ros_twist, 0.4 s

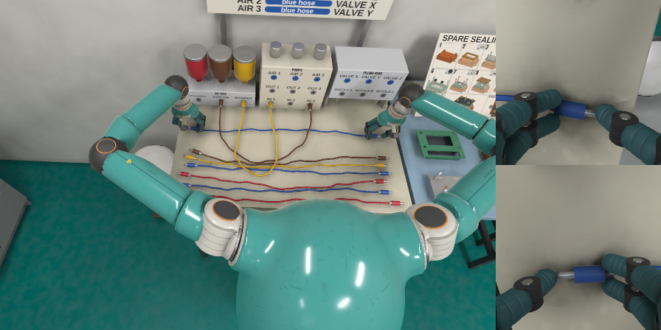R 527 -298 18, 11 4 -99, 2 100 4, 38, tips 0 -27 145, 12 28 147, -12 28 147. L 538 384 19, 13 -5 -99, 1 100 -5, 28, tips 0 23 145, 12 -22 146, -12 -23 146. Base. Camera -169 184 951, 51 -1 -86, 2 -100 2

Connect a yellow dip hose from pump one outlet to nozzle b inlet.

right_twist: {linear: {x: -0.120, y: -0.002, z: 0.000}, angular: {x: 0.00, y: 0.00, z: 0.00}}
right_gripper: {position: 0.037}
right_thumb: {thumb_x: 0.000, thumb_y: 0.000, thumb_z: 0.000}
right_index: {index_x: 0.000, index_y: 0.000, index_z: 0.000}
right_middle: {middle_x: 0.000, middle_y: -0.003, middle_z: -0.002}
left_twist: {linear: {x: -0.116, y: 0.000, z: 0.000}, angular: {x: 0.00, y: 0.00, z: 0.00}}
left_gripper: {position: 0.036}
left_thumb: {thumb_x: 0.000, thumb_y: 0.006, thumb_z: 0.000}
left_index: {index_x: 0.000, index_y: -0.006, index_z: 0.000}
left_middle: {middle_x: 0.000, middle_y: -0.007, middle_z: 0.001}
cmd_vel: {linear: {x: 0.000, y: 0.000}, angular: {z: 0.000}}
